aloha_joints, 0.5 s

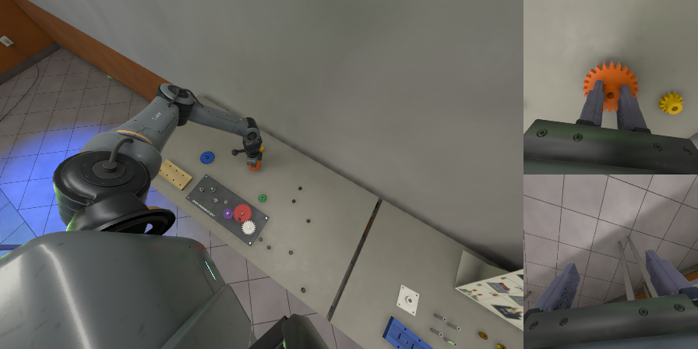R joints -37 90 -57 119 5 -28 88, 20 -441 95, 0 0 -100, 0 100 0, 94. L joints 48 55 -91 79 -49 -15 64, 397 400 50, 0 0 -100, 70 71 0, 23. Torso joints 622. Base. Head 54 69. Camera 193 45 929, 21 29 -93, 81 -59 0
[0.843, 0.963, -1.591, 1.378, -0.863, -0.268, 1.111, 0.24, -0.645, 1.578, -1.002, 2.074, 0.087, -0.496, 1.534, 1.00, 0.622, 0.000, 0.000, 0.000, 0.944, 1.201]

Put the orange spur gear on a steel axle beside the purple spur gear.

[0.780, 1.172, -1.569, 1.826, -0.892, -0.445, 1.283, 0.00, -0.645, 1.578, -1.002, 2.075, 0.086, -0.497, 1.534, 1.00, 0.622, 0.000, 0.000, 0.000, 0.941, 1.201]
